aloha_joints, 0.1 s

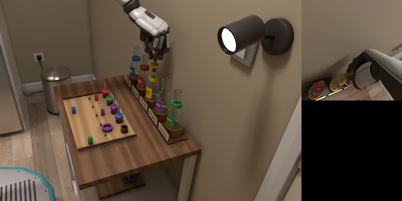R joints 0 27 81 -47 52 46, 789 -73 248, 5 0 -100, 76 -65 4, 3, tips 21 53 175, 35 79 178, 8 76 176, -14 61 79, -31 60 72. Torso joints 464. Base. Camera 364 -945 690, 36 75 -56, 91 -40 5
[0.004, 0.473, 1.409, -0.827, 0.904, 0.800, 0.02, 0.021, 0.053, 0.175, 0.035, 0.079, 0.178, 0.008, 0.076, 0.176, -0.014, 0.061, 0.079, -0.031, 0.060, 0.072, 0.464, 0.000, 0.000, 0.000]

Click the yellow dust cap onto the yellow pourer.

[0.005, 0.471, 1.413, -0.825, 0.898, 0.802, 0.00, 0.022, 0.069, 0.170, 0.032, 0.069, 0.174, 0.008, 0.070, 0.173, -0.015, 0.061, 0.079, -0.030, 0.060, 0.072, 0.464, 0.000, 0.000, 0.000]
